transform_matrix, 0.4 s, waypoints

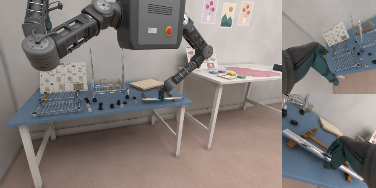R 216 -308 35, 22 -11 -97, 89 -38 25, 38, tips 15 20 124, 21 73 125, 4 73 125, -12 74 121. L 295 458 500, 0 0 -100, -100 0 0, 96, tips 15 12 123, 21 -106 124, 4 -106 125, -13 -107 122. Base. Camera -744 535 529, 78 -52 -34, -55 -84 2
right matrix: 0.394 0.892 0.224 0.216 0.919 -0.378 -0.111 -0.308 -0.015 0.250 -0.968 0.035; gripper: 0.038; thumb: 0.015 0.020 0.124; index: 0.021 0.073 0.125; middle: 0.004 0.073 0.125; ring: -0.012 0.074 0.121
left matrix: -0.001 -1.000 0.000 0.295 -1.000 0.001 0.001 0.458 -0.001 0.000 -1.000 0.500; gripper: 0.096; thumb: 0.015 0.012 0.123; index: 0.021 -0.106 0.124; middle: 0.004 -0.106 0.125; ring: -0.013 -0.107 0.122
base: 0.000 0.000 0.000

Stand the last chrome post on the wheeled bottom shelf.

right matrix: 0.394 0.892 0.223 0.218 0.919 -0.378 -0.110 -0.308 -0.014 0.249 -0.968 0.030; gripper: 0.039; index: 0.021 0.074 0.125
left matrix: 0.000 -1.000 0.000 0.295 -1.000 0.000 0.001 0.458 -0.001 0.000 -1.000 0.500
